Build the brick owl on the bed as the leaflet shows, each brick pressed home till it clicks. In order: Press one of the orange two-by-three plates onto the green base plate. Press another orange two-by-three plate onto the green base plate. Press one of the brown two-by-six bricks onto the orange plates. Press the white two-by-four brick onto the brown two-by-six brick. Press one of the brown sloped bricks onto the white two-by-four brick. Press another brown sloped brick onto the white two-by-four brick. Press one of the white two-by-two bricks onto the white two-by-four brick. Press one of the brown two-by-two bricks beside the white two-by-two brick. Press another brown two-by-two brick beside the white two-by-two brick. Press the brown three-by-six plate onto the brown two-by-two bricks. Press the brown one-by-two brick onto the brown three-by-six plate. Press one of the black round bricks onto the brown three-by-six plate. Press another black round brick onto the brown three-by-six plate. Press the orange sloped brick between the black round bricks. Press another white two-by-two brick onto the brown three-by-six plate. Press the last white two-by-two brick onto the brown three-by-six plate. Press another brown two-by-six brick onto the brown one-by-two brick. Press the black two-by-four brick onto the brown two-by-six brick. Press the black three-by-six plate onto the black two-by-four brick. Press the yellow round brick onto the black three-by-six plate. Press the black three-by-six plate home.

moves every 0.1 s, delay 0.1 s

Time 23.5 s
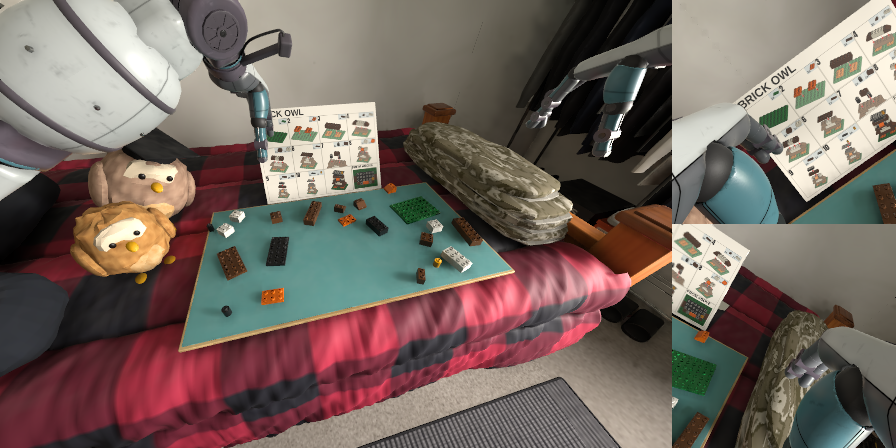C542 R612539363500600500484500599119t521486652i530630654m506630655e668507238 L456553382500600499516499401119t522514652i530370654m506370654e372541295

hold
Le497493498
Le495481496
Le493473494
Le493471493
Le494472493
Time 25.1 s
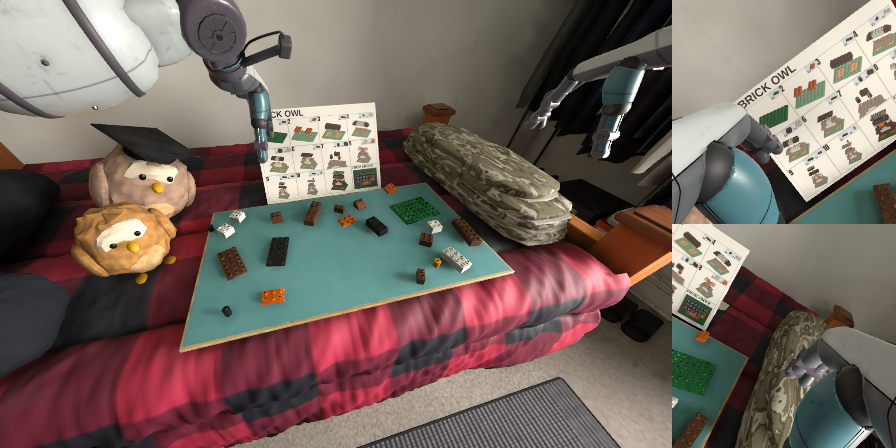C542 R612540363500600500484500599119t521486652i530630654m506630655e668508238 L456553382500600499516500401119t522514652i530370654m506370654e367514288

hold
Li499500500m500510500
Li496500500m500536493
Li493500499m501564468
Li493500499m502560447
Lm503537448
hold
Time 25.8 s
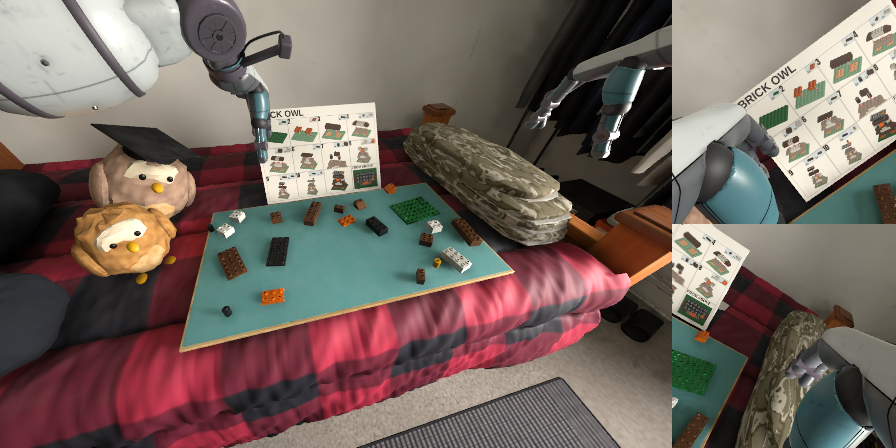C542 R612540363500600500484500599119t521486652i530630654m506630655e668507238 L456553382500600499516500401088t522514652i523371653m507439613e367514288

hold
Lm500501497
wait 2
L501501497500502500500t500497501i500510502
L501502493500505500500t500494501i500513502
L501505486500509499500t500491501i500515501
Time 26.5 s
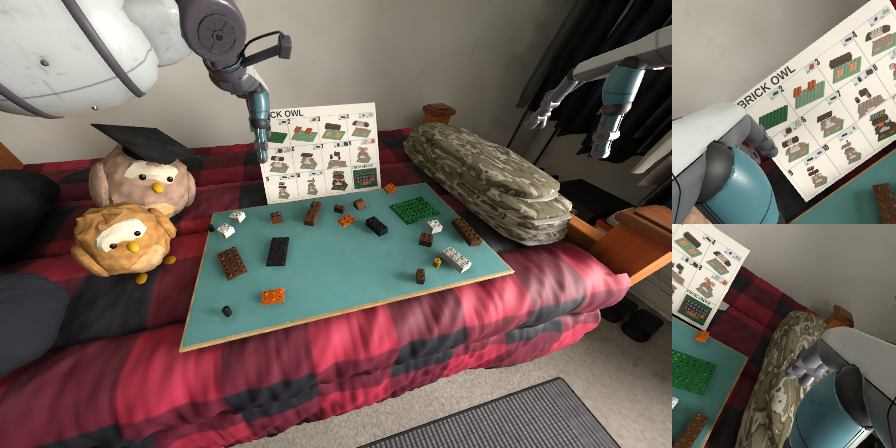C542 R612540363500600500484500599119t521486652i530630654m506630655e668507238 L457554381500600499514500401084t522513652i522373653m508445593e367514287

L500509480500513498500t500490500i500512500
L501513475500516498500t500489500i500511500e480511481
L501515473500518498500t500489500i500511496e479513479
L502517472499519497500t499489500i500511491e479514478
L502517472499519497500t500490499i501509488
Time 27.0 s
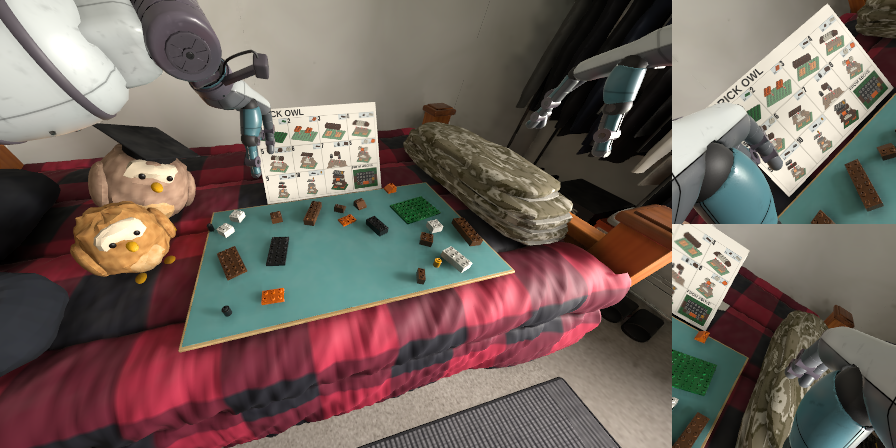C542 R612539363500600501484499599119t521486652i530630654m506630655e668507238 L457558370502600500489500401057t522498653i522395654m508446593e358519279

L502517472499519497500t500490494i501504492
L502519472499519497500t502489487i502503492
L502519472499519497500t502488488i500501499
L502520472498520498500t501487499i502511495m500500497
L502520473498520498500t499501499i500501498m500500499e489513484
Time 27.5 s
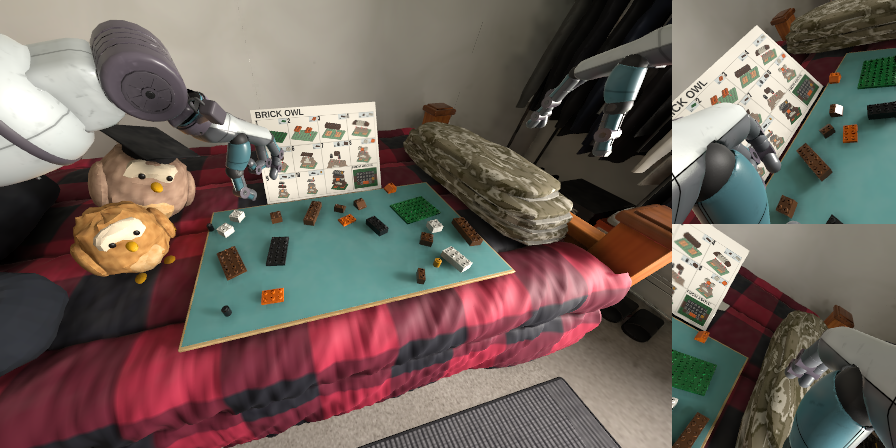C542 R612539363500600501484499599119t521486652i530630654m506630655e668507237 L459568355505600498455500411034t523480642i524405640m508446593e349528268

L503521473498519498500t500500496i499500500e490513485
L502521472498519498500t500493495i500504500m500500498e492512486
L502522472498519498500t500503498i500498499m500500501
L502523472497519498500t500502498i500498500
L503524472497519498500t501497497i501503498m500500499
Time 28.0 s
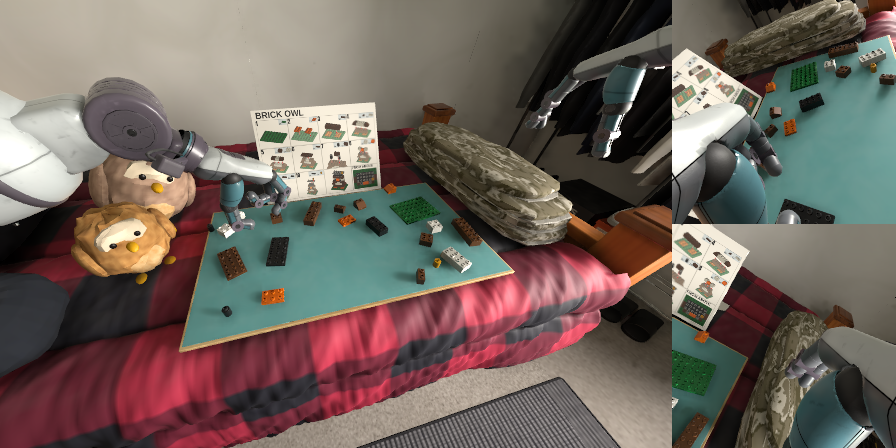C542 R612540363500600501484499599119t521486652i530630654m506630655e668508238 L460580340506600493427500432024t523473639i524411638m508445591e344535260

L503525473497519498500t501501496i500498499m500500501
L503527473497520499500
L503529472497520499500e499513498
L503531473497519499500
L502532477498516500500
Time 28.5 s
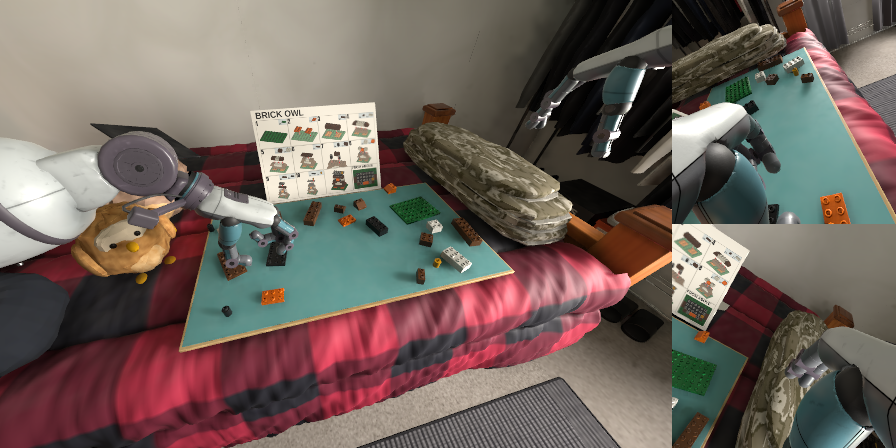C542 R612539363500600501484499599119t521486652i530630654m506630655e668507238 L462593324505599487407500463030t524477635i524407637m508446593e342543257

L502531482498513500500
L501525488498508500500
L500518495
L500509499499501500500
hold
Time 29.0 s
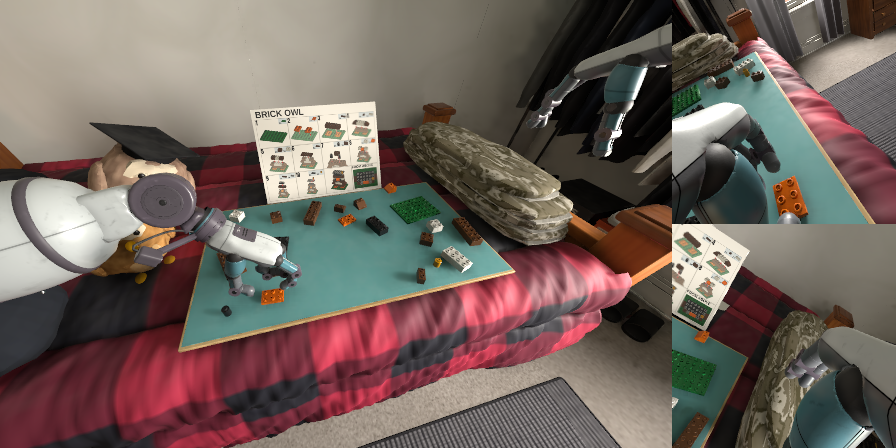C542 R612539363500600500484500599119t521486652i530630654m506630655e668507237 L462607315503599484402500482031t524477635i524406637m508446593e343550257

hold
L500500500
hold
L502503500501501500500
L504506501
L504510501500501500500e502500504
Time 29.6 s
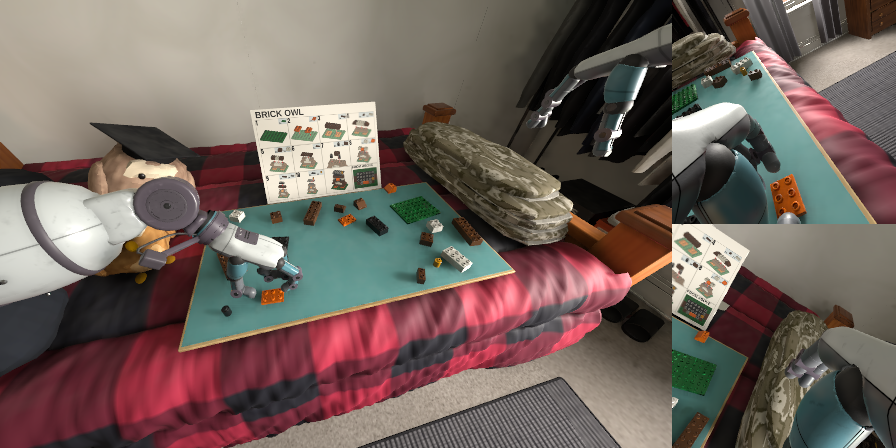C542 R612539363500600500484500599119t521486652i530630654m506630655e668507238 L463608315503599484401500483031t524477635i524406637m508446593e343551257

L502512501
L501510500
L500507499
hold
hold
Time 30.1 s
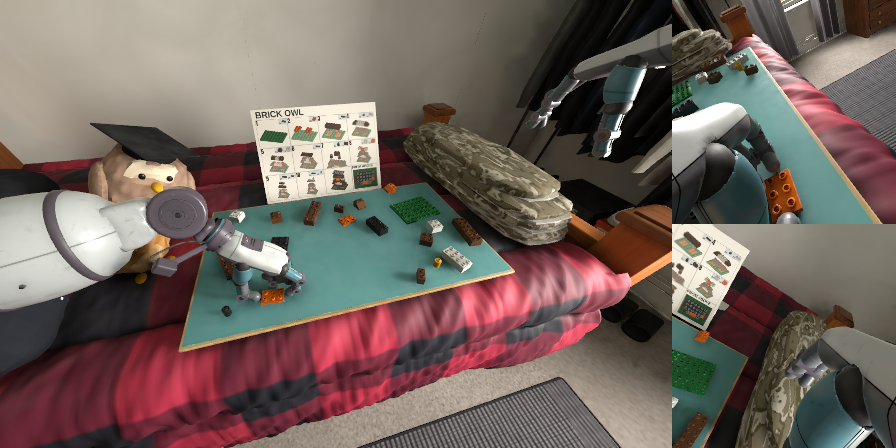C542 R612539363500600500484500599119t521486652i530630654m506630655e668507238 L464613316503599484401500484031t524477635i524406637m508446593e344552259

L500501500t500499498i500502498
Lt500496498i501505498
hold
Lt500496500i501504500
Li500505500
Lt500499500i500501500
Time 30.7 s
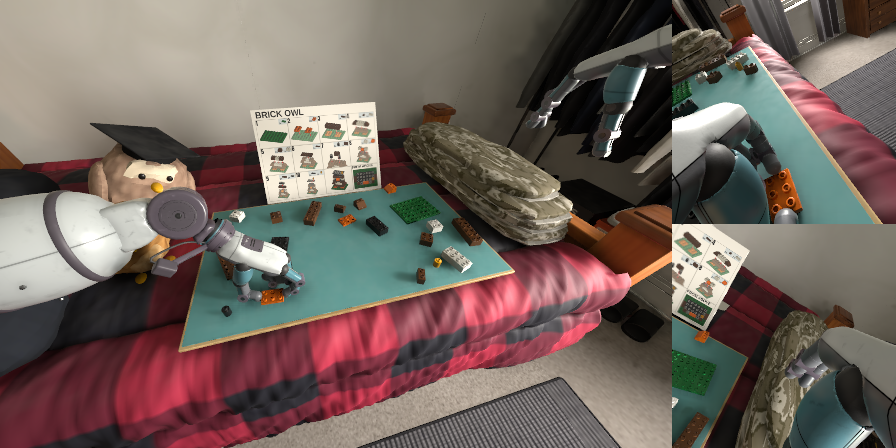C542 R612539363500600500484500599119t521486652i530630654m506630655e668507238 L464613316503599484401500484025t524474634i525411635m508446593e344552259

Lt500497499i500502499m500500498
Li500502499m500501496
Lt501495499i501504499
Lm500500496
Lm500500496
Li500505499m500500496
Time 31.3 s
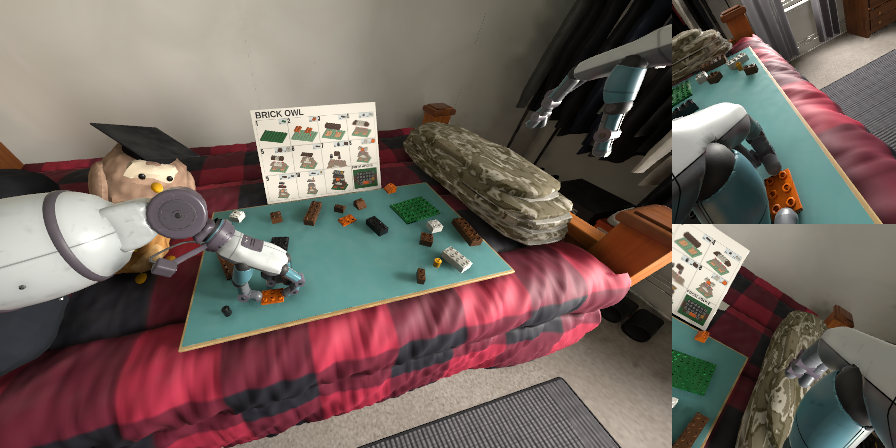C542 R612539363500600500484500599119t521486652i530630654m506630655e668507238 L463613316503599484401500484024t524473634i525412635m508446588e344552258

Lm500500496
hold
Lt500495498m500500496
Ri502500500m501500500
Ri503500500m502500500 Lm501500497
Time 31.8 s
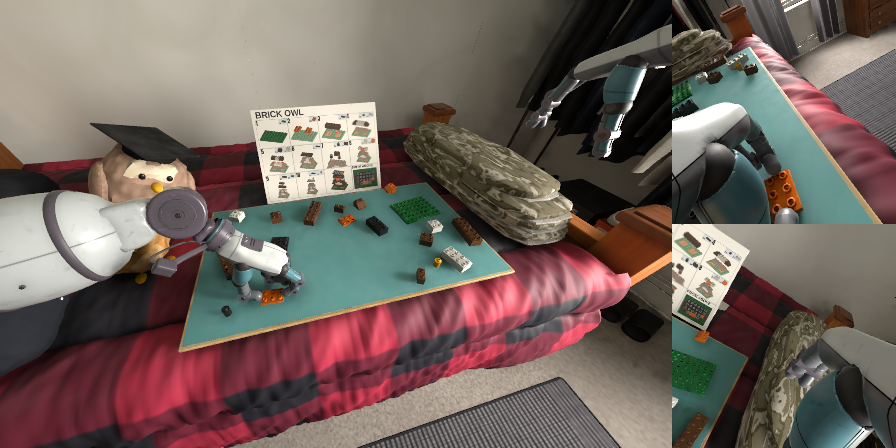C542 R612539363500600500484500599119t521486652i530630654m506630655e668507238 L464613316503599484401500484024t524473634i525412635m508446582e344552259

Ri503500500m503500500 Lm500499498
hold
Lm500498498
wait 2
Rt500501500i500496501m500498500 L502498501
Rt500505501i500492501m500495500 L504496503500499500500
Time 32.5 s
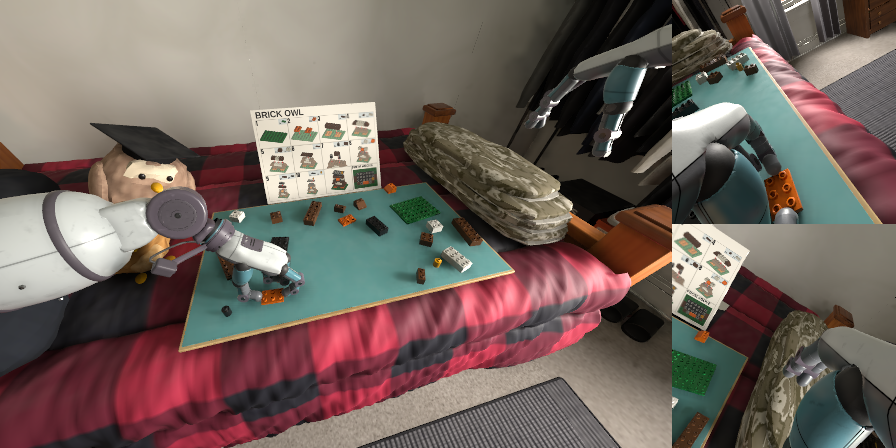C542 R612539363500600500484500599119t521486652i533629654m509630655e668507238 L463613316503599484401500484025t524473634i525412635m509444579e344552258

Rt500508501i500490501m500492500 L508494506500496500500
Rt500510501i501490500m500490500 L513493509500493500500
Rt500510501i501490500m500489500 L518492513500491500500
Rt500511500i500490500m500489500 L522493517500489500500
Rt500511500i500489500m500489500 L527493521500486499500e514497522
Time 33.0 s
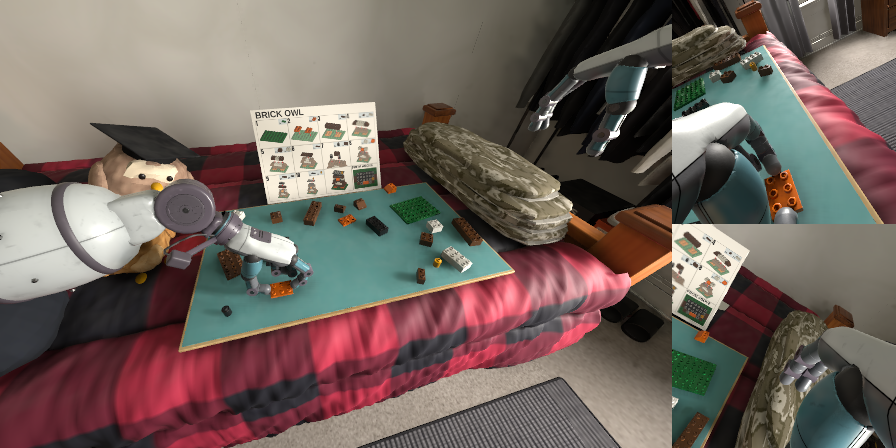C542 R612539363500600500484500599099t522498653i534615655m509619654e668507238 L469610320504599484403500475025t524473633i525411636m509444578e346552263

Rt500511500i500489500m500489500 L531493523500484499500e516495525
Rt500510500i500489500m500489500 L534494525500482499500e519495528
Rt500510500i500490500m500489500 L536494527500481499500e521497529
Rt500510500i500490500m500489500 L537495528501481499500e524499530
Rt500510500i500495500m500489500 L538495528501481499500e526501530
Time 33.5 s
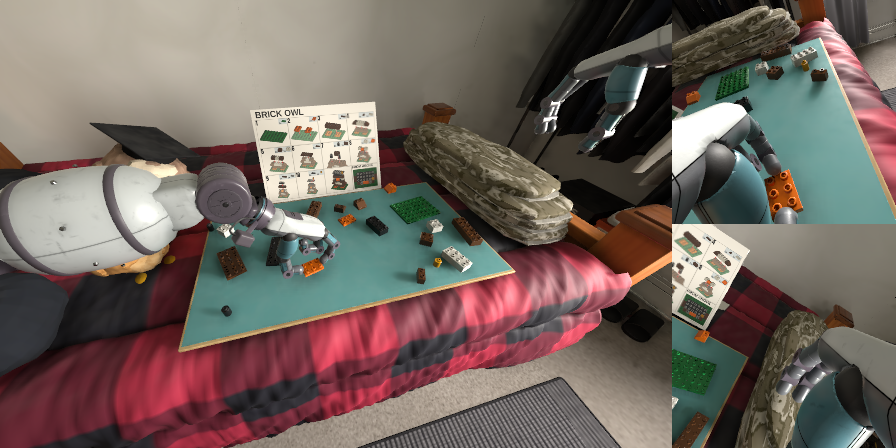C542 R612539363500600500484500599066t522514653i534598655m509601655e668507238 L486607332510598484415500447025t524473633i525411636m509444578e356550277

Rt500509500i500496500m500495500 L538496527501481499500e529502530
Rt500502500m500496500 L537496527501481499500e532504530
Rt500503500 L537497527501481499500e533505529
Rt500504499i500496499m500496499 L537497528501481499500e536506529
Rt500501500i500499500m501500500 L538497528502481499500e540506529
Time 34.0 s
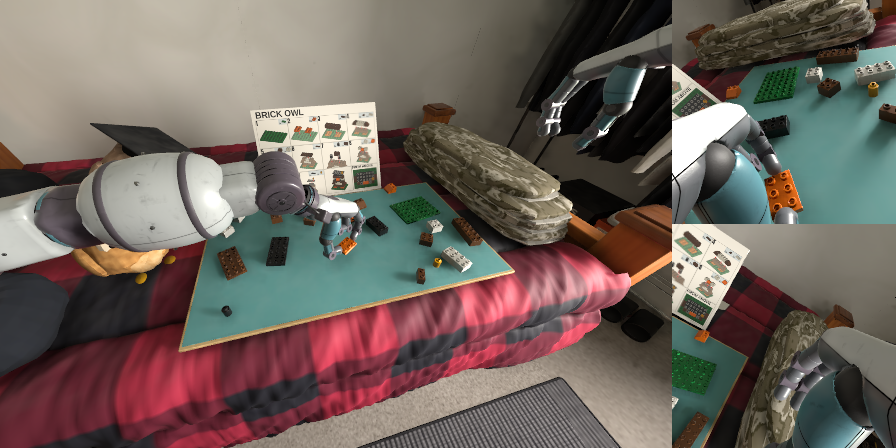C542 R612539363500600500484500599047t522523654i534591655m509591655e668507238 L507605347516598488439500421025t524473633i525411636m509444578e372551294

Rt500501500 L538498527502480499500e542507528
Rt500499500 L538498527502480499500e544507526
L537498527501481499500e547506525
L538498528501481500500e549504524
L538500527501480500500e552504522
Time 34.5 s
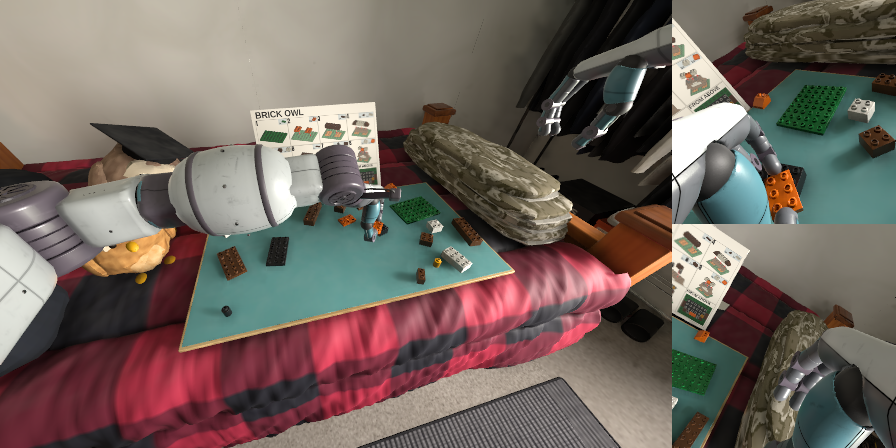C542 R612539363500600500484500599045t522525653i534590655m510591654e668507238 L527603362521598495470501405025t524473633i525411636m509444578e395554308

L538500527502480500500e552504519
L538500527502481500500e555503517
L538501527502481500500e557501515
L538502527501481499500e559500512
L538503527501481500500e561501509
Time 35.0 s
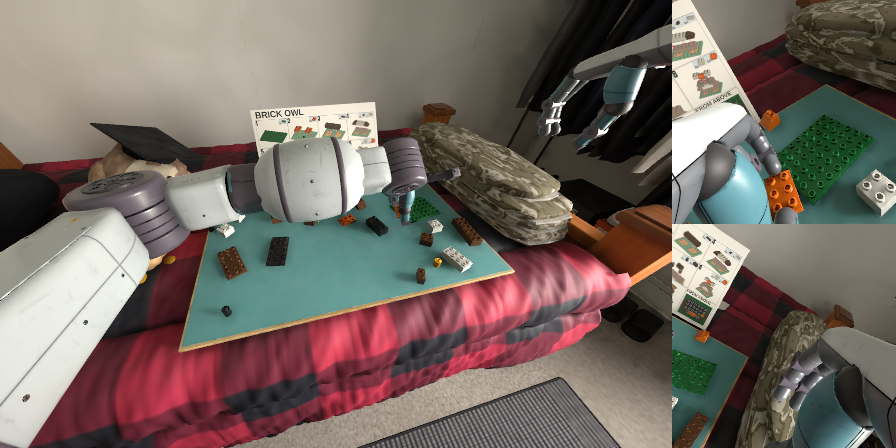C542 R612539363500600500484500599045t522525653i534590655m510591654e668507238 L547603377522597503505502400025t524473633i525411636m509444578e424555318

L537503526502481500500e562501506
L533504523502483500500e556501502
L527505519502486500500e547501499
L518506513502490500500e535501499
L510507507501494500500
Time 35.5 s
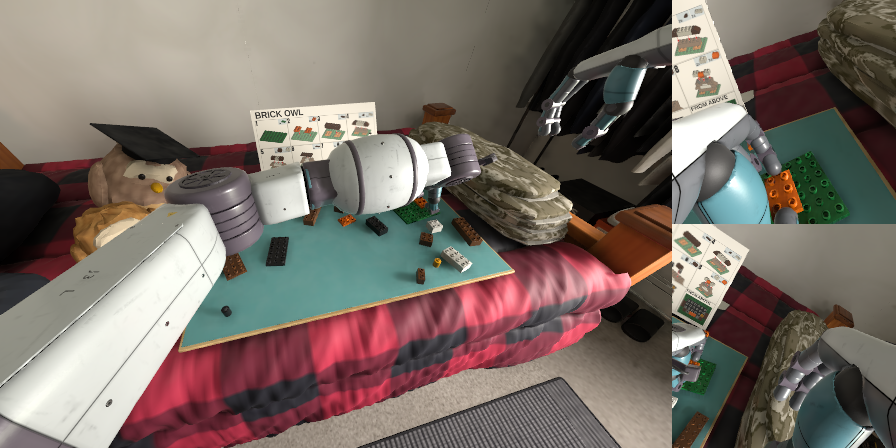C542 R612539363500600500484500599045t522525653i534590655m510591654e668507238 L566605390521597510536502407025t524473633i525411636m509444578e454556321

L503504504501497500500
hold
hold
L500500500
L501501501501500500500
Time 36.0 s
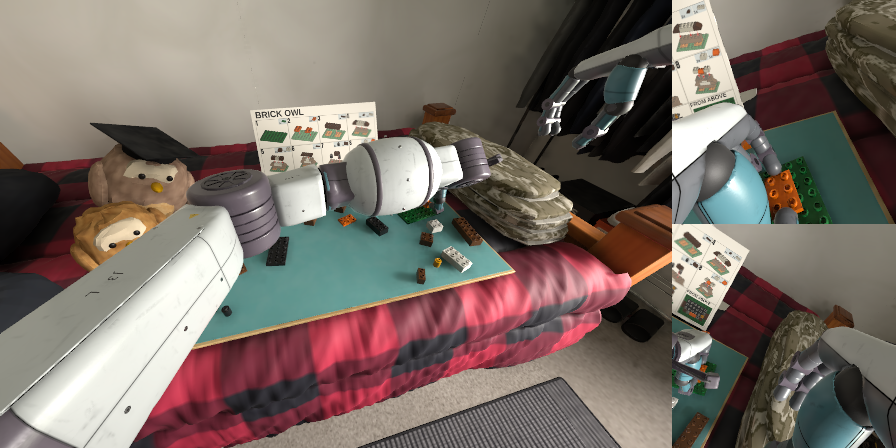C542 R612539363500600500484500599045t522525653i534590655m510591654e668507238 L568607392520597512541503409025t524473633i525411636m509444578e459556320

L503505502502501498500
L504509502503503496500
L502510502
L500508501
L501506499
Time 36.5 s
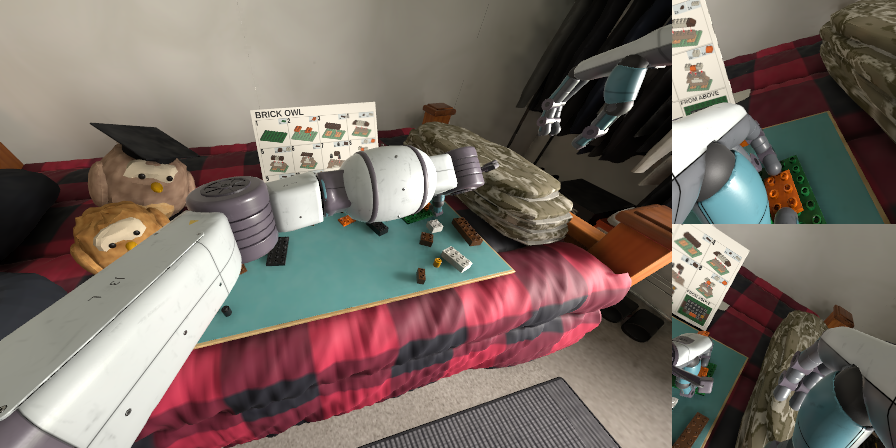C542 R612539363500600500484500599045t522525653i534590655m510591654e668507237 L570610393524596515539504408025t524473633i525411636m509444578e458559320

L501505499
L500504500
L500504500
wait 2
L500500500
L500497500
